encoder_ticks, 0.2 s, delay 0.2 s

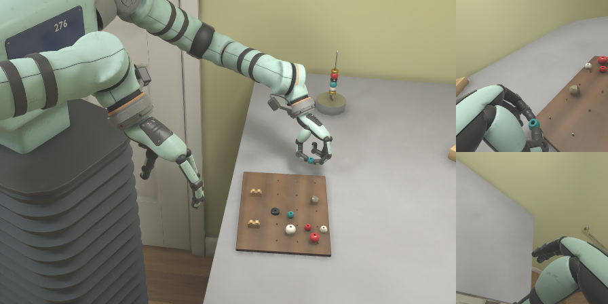R joints 100 67 -79 118 -135 90 -129, 483 -145 308, 0 0 -100, 100 0 0, 81, tips 13 -10 103, 18 89 104, 3 90 105. L joints 11 50 -10 96 71 -59 46, 493 342 39, 7 -42 -91, -99 -15 -1, 5, tips 15 -26 90, 16 -50 92, 5 -37 56. Torso joints 317. Base. Camera 923 -671 875, -44 67 -60, 84 55 0
3190,2805,1145,3388,511,3072,581,81,13,-10,103,18,89,104,3,90,105,2176,2614,1934,3146,2860,1381,2569,5,15,-26,90,16,-50,92,5,-37,56,317,0,0,2048

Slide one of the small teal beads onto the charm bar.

3190,2805,1145,3387,511,3071,580,81,13,-10,103,18,89,104,3,90,105,2099,2738,2034,3165,2994,1377,2546,0,15,-29,89,15,-47,90,5,-37,56,317,0,0,2048
